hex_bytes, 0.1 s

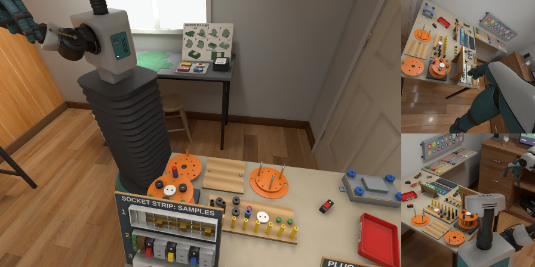R -421 118 518, 0 100 0, 82 0 -57, 96, tips 15 -12 123, 24 105 124, 6 106 125, -10 40 67, -21 39 60. Base. Camera 685, -2 65 76, 100 4 0

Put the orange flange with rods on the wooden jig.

7FB7F58018008008000008008008008008008008008008008008008008008008008228337EF
